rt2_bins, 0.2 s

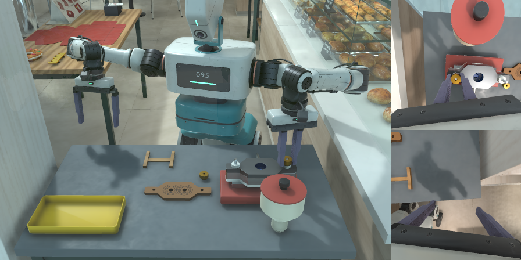R 344 -340 94, 14 1 -99, 8 -100 0, 128. L 438 346 120, 0 0 -100, 47 -88 0, 27. Base. Camera 1384 386 788, -81 -27 -52, -31 95 -3

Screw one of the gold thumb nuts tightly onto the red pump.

0 128 128 128 128 128 128 0 128 128 128 128 128 57 171 128 128 128
